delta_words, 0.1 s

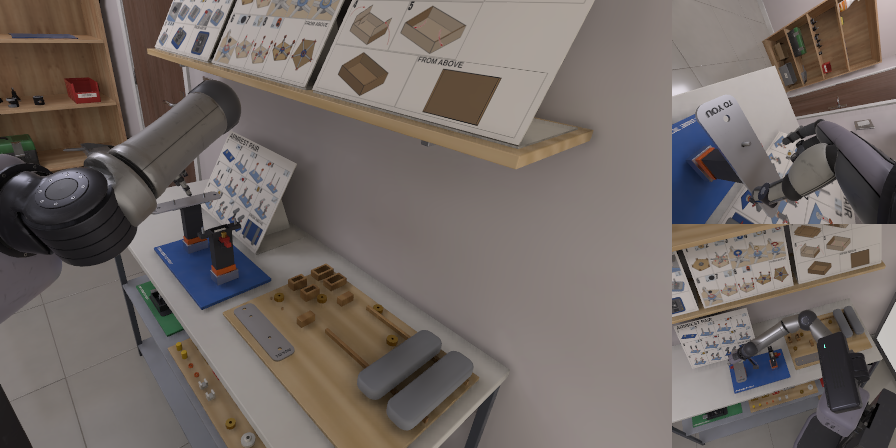R -401 440 994, 24 95 20, -64 0 76, 45, tips 13 0 105, 13 78 106, 6 36 62, -8 34 55. Base. Camera 655, 3 47 88, 100 -5 0

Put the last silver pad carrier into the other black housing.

R right 1 up 1 near 2 tipaway 0 open 1t500500500i500500500m500501499r500500499 B482480500
